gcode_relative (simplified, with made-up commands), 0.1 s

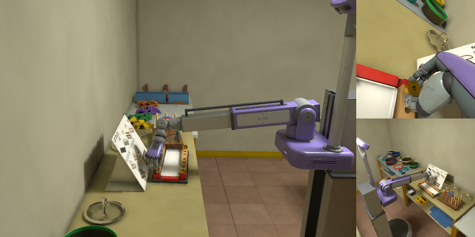R 778 43 901, -1 0 -100, 39 92 0, 24, tips 15 27 122, 24 65 123, 6 66 122, -8 29 72, -16 30 62. Base. Camera 713 1623 1659, -2 -96 -29, -100 2 2

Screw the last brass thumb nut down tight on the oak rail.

G91 G1 X0.0 Y-0.4 Z0.0 A0.2 B0.1 C-11.4 S9.2
M100 (thumb) -0.4 1.0 0.2
M100 (ring) 0.0 -0.3 -1.0
